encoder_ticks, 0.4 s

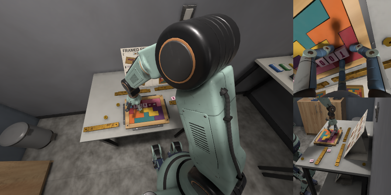R joints -30 26 112 -9 33 6, 369 234 35, 0 1 -100, 85 52 1, 46, tips 0 -32 147, 27 15 147, -27 16 147. Torso joints 203. Base. Camera 45 200 656, 52 -7 -85, -14 -99 0
1702,2339,3320,1948,2429,2114,46,0,-32,147,27,15,147,-27,16,147,203,0,0,2048

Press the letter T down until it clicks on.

1703,2318,3321,1952,2449,2108,47,0,-32,147,27,15,147,-27,16,147,203,0,0,2048
